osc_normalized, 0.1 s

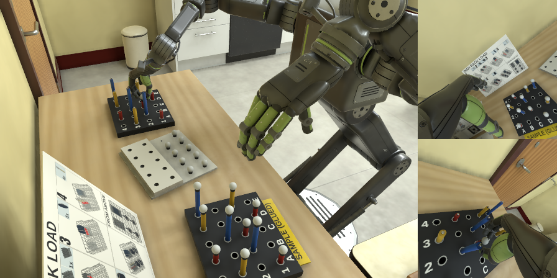R 568 -331 74, -1 0 -100, 65 -76 -1, 25, tips 15 27 124, 24 67 125, 6 68 125, -10 40 61, -22 40 56. L 477 369 359, 0 0 -100, -100 0 0, 96, tips 15 12 123, 21 -106 124, 4 -106 125, -13 -107 122, -28 -104 102. Base. Camera 737 717 678, -30 -73 -61, -93 38 0

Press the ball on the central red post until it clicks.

[-0.001, 0.000, 0.023, 0.000, 0.000, 0.000, 0.46, 0.000, 0.000, 0.000, 0.000, 0.000, 0.000, 0.000, 0.000, 0.000, 0.000, 0.000, 0.000, 0.000, 0.000, 0.000, 0.000, 0.000, 0.000, 0.000, 0.000, 0.000, -1.00, 0.000, 0.000, 0.000, 0.000, 0.000, 0.000, 0.000, 0.000, 0.000, 0.000, 0.000, 0.000, 0.000, 0.000, 0.000, 0.000, 0.000, 0.000]
